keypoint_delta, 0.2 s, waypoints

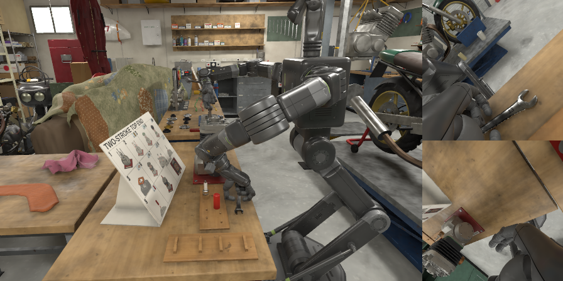R -13 235 1340, 24 0 -97, -2 100 -1, 66, tips 15 6 124, 24 87 125, 6 88 126, -10 40 66, -21 39 59. L 89 502 780, 2 100 0, -99 2 12, 13, tips 17 -28 106, 17 -67 108, 6 -43 74, -10 -40 66, -21 -39 59. Base. Camera 499, -1 33 94, 100 2 0

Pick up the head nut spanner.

R500500500500495500500504500t499499500m500500500r500500499l500500500 L500502500496500500505500499t500500500i500500500m500500500r500500500l500500500 B500500500
